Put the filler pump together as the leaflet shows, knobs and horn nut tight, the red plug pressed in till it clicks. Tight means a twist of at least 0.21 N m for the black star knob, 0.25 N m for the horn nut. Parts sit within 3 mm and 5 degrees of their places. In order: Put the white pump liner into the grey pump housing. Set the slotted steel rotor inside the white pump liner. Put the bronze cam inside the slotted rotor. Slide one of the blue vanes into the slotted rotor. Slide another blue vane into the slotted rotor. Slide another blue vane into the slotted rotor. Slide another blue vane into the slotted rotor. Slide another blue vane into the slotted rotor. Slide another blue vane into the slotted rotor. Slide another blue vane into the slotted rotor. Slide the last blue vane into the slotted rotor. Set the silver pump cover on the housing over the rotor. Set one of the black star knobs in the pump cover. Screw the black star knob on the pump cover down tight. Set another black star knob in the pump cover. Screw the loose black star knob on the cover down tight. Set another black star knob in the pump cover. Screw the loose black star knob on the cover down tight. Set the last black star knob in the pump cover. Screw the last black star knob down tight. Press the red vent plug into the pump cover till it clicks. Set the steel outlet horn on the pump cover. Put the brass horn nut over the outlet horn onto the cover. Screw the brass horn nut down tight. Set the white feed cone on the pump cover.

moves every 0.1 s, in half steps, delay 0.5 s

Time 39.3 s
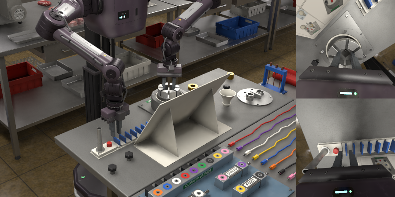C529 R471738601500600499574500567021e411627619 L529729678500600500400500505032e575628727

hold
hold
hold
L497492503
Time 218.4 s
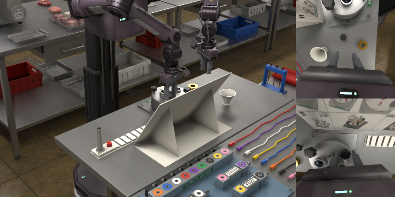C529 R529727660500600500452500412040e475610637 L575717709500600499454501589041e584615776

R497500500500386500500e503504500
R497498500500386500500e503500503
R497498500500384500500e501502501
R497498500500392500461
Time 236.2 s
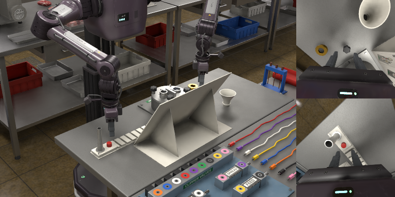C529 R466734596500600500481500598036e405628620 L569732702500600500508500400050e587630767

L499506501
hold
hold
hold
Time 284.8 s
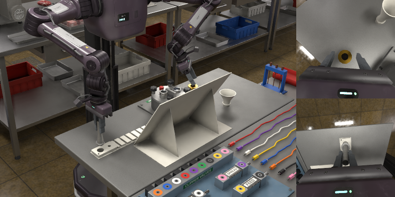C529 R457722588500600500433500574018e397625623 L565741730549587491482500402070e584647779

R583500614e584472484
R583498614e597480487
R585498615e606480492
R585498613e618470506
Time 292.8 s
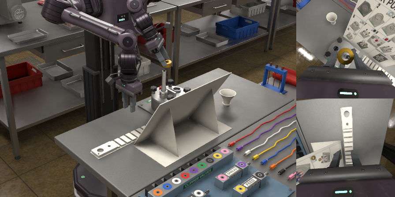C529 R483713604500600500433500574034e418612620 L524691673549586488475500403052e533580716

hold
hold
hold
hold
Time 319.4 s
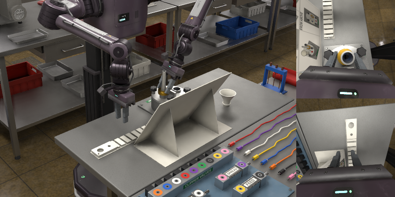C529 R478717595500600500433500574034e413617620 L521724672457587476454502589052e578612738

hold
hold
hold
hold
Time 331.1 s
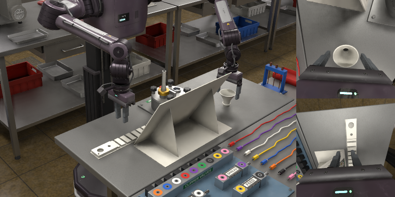C529 R478717595500600500433500574034e413618620 L600737686500600500428500569098e584627748

L500500503500500500495
L500498503500500500495
L499498501500500500495
hold
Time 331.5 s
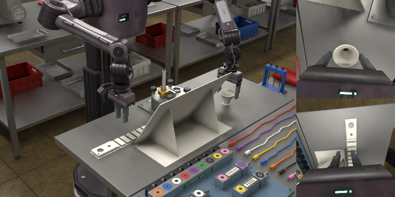C529 R478717595500600500433500574034e413618620 L600737686500600500428500569086e584627748

hold
L497498503499500499495
hold
L500498503500500500500
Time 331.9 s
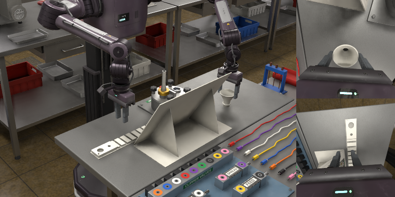C529 R478717595500600500433500574034e413618620 L600737686500600500428500569079e584627748

hold
hold
L495472503
L487440502
L468406503
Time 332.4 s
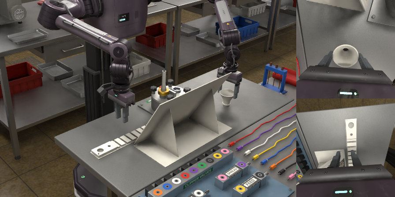C529 R478717595500600500433500574034e413618620 L600737686500600499428501569079e584627749

L442386505
L414386504
L391402502
L380440503
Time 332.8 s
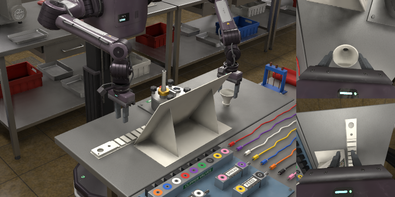C529 R478717595500600500433500574034e413618620 L600733686500600500428501569079e584624751

L375476502e491484474
L375496502e488482460
L378500502e481476449
L387506504e483488447
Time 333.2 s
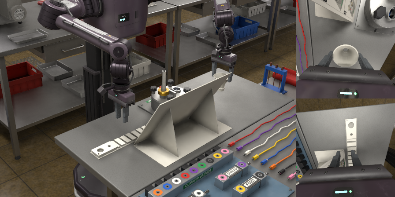C529 R478717595500600500433500574034e413618620 L588712686501600499428501569079e584615756

L404512506e486500450
L434522503
L460530502
L483526504
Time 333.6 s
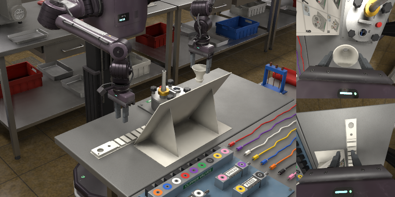C529 R478717595500600500433500574034e413618620 L561704686501600500428501569079e582610753

L496516504
hold
L500500503
hold
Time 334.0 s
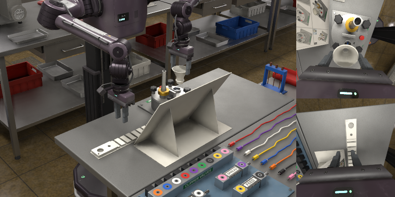C529 R477717595500600500433501574034e413617620 L540707686501600500428501569079e579608742

hold
hold
hold
L502498504
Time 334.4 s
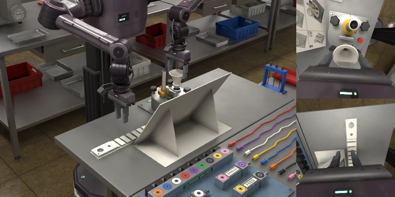C529 R478717595500600500433500574034e414617620 L538711687500600500428500569079e579611740

hold
hold
L500500503
hold
hold
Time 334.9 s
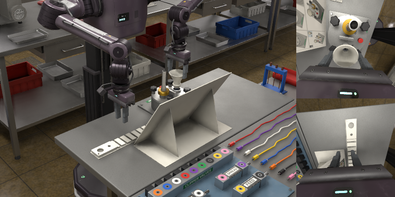C529 R477717595500600500433500574034e413617620 L538711686500600500428500569079e579611740

L500506503
L500514503
L500518503
L500516503
L500516503
L499516504
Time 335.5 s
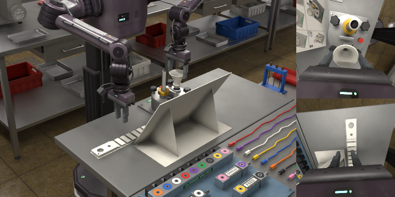C529 R477717595500600500433500574034e413617620 L538711687500600500428500569079e579611740

hold
hold
hold
L500500503500500500513
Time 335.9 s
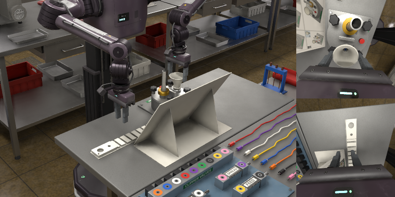C529 R477717595500600500433500574034e413617620 L538716686500600500428500569079e579614739

hold
hold
L500498503
hold
hold
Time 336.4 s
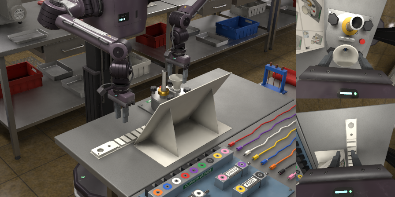C529 R477717595500600500433500574034e413617620 L538717687500600500428500569079e579614739

hold
hold
L503472505
L511442512
L527424530
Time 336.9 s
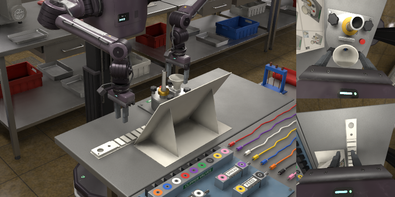C529 R477717595500600500433500574034e413617620 L538717687500600500428500569092e579614738

L547420547
L572448569e515480607
L591482584e514502622
L591498584e510520618
L581500574e502524600
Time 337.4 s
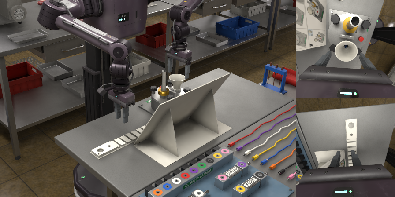C529 R477717595500600500433500574034e413617620 L540709688500600500428500569092e579611742

L557500553e497518564
L532500531
L514498515
hold
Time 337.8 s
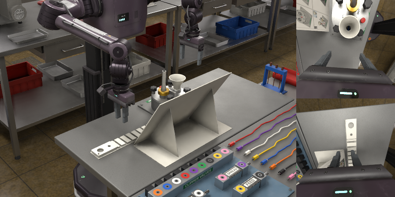C529 R477717595500600500433500574034e413618620 L557700703500600499428500569092e583607766

hold
L499500501
L499500501
hold
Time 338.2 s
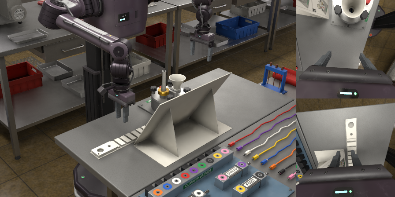C529 R478717595500600500433500574034e414618620 L568700714500600500428500569092e582612784

hold
L497498500
hold
hold
hold
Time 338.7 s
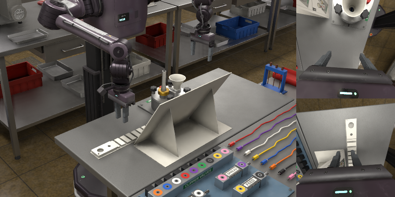C529 R478717595500600500433500574034e414618620 L568700713500600500428500569092e582612783

hold
hold
hold
hold
hold
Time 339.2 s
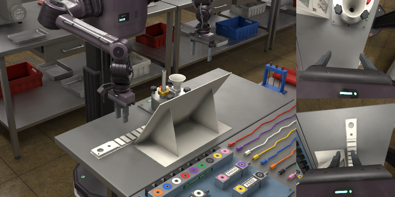C529 R478717595500600500433500574034e414618620 L568700713500600500428500569092e582612783

hold
hold
hold
hold
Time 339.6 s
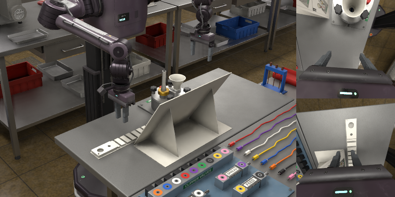C529 R478717595500600500433500574034e414618620 L568700713500600500428500569092e582612783

hold
hold
hold
hold
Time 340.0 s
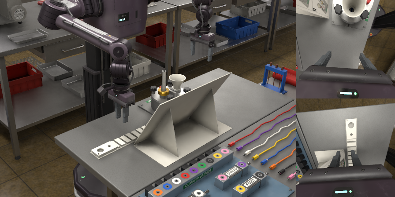C529 R478717595500600500433500574034e414618620 L568700713500600500428500569092e582612783

done
